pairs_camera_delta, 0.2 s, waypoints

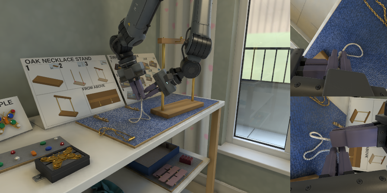R -3 -8 808, -82 49 29, -53 -84 -11, 9. L -18 -2 775, 34 93 16, -92 30 25, 8. Base. Camera 1108, 0 -97 -24

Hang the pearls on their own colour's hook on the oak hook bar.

R: position x=-2 y=+1 z=-8 rotation rx=-0.5 ry=-0.3 rz=+0.2 grip=-9 | L: position x=+1 y=-2 z=+6 rotation rx=+0.4 ry=+0.0 rz=+0.0 grip=-8 | base forward=+0 left=+0 turn_left=+0.0
